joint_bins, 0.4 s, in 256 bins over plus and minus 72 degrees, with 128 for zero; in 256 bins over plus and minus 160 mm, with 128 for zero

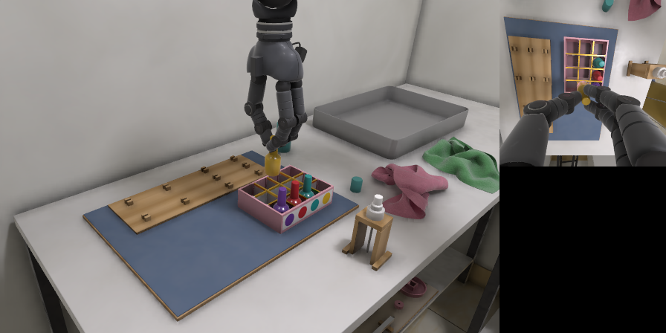R joints 120 13 -117 105 -65 27 -23, 695 40 174, -6 -1 -100, -92 -38 6, 2, tips 0 -12 177, 15 10 178, -15 13 179. Torso joints 576. Camera 65 333 486, 82 -32 -48, -35 -93 3

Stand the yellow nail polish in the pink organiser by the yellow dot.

131 141 123 136 127 125 121 0 128 128 128 128 128 128 128 128 128 129
